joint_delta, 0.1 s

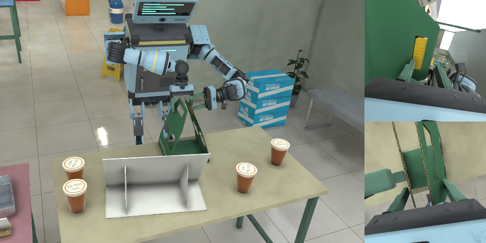R joints 125 8 -105 91 -89 75 83, 504 23 229, 26 0 -97, 0 -100 0, 85. L joints 74 38 -51 90 -52 53 24, 544 62 277, 5 -98 -18, -1 -18 98, 50. Torso joints 463. Base. Camera 2016 -487 1073, -82 28 -50, 29 96 6

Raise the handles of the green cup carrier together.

R485500489503483487507499 L486513510496510511482501
